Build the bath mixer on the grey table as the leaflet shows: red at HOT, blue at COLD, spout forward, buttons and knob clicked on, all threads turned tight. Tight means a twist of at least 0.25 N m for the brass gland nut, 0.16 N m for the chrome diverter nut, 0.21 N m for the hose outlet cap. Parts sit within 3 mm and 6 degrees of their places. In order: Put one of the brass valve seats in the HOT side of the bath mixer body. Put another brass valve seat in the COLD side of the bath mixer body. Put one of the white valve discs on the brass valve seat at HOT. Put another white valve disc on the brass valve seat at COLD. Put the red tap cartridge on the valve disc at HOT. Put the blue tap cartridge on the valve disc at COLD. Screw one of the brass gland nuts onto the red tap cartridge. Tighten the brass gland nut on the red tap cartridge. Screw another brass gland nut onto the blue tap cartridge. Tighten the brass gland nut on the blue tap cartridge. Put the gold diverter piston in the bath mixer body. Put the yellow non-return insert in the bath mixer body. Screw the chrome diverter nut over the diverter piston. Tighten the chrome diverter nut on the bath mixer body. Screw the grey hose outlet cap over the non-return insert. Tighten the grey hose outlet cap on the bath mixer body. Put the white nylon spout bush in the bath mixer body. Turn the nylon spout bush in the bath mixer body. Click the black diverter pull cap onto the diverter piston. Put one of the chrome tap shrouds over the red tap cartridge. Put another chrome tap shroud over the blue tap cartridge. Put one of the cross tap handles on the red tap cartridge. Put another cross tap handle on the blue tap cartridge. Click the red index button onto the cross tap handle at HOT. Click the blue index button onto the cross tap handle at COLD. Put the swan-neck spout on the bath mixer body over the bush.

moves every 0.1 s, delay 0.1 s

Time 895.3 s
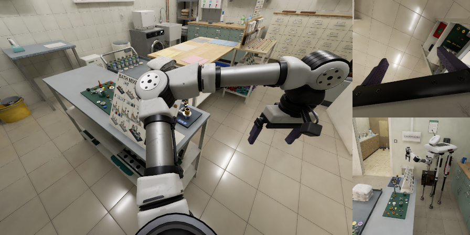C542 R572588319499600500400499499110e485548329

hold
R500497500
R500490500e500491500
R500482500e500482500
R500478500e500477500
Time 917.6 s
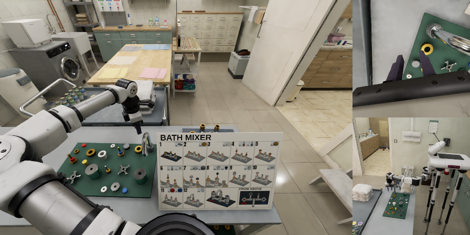C542 R447625364500600499548500412035e419559281

R436502491
R436501490
R435502488
R436502487
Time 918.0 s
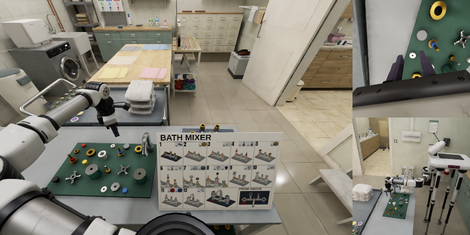C542 R421626360500600499548499412035e415561272

R436502486
R437501485
R437502485
R439504485
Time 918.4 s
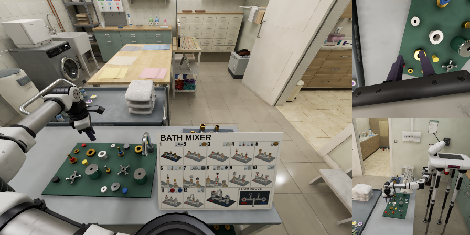C542 R395627354500600499548499413035e412564267

R443506486
R456507489
R470508493
R486506497
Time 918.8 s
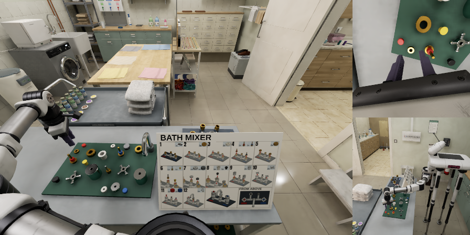C542 R375629349501600499548499412035e412567267

hold
R500500500
hold
hold
R500508500
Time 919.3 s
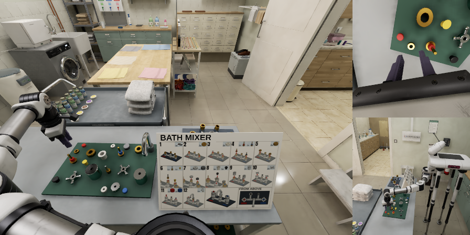C542 R372630348500600499548499413035e412569268

R499517500
R499526500
R499529501
R500527500
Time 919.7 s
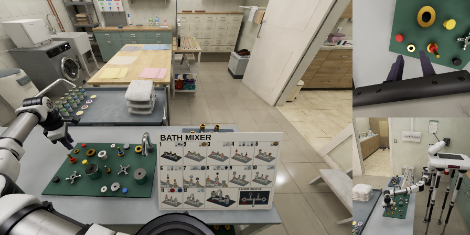C542 R372636348500600499548499413035e412571268

R500522500
R500516500
R500513500
hold
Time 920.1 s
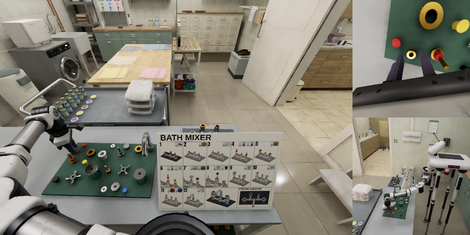C542 R372645348500600499548499412035e412576269

R500503500
hold
hold
R500499500501500500481
hold
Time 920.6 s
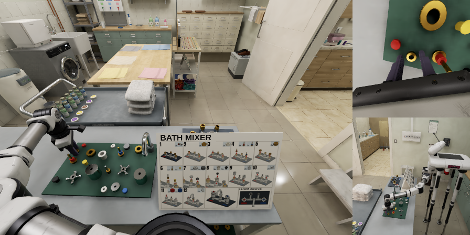C542 R372647348500600499548499412035e412577269

hold
hold
hold
R500501500
